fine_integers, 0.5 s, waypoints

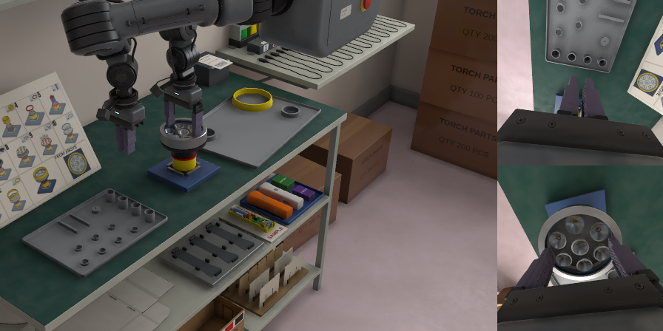R 336 100 158, 0 0 -100, 100 -6 0, 88. L 328 335 199, 1 0 -100, 100 -1 1, 12. Base. Camera -791 1467 1125, 47 -71 -53, -82 -57 4
33558,10001,15797,-22865,-21457,-5,8825,32813,33511,19872,22361,22034,98,1185,0,0,0

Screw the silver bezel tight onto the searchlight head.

33551,9983,15773,-30636,-6854,95,9070,32812,33515,19887,22362,22035,98,1185,4,2,0
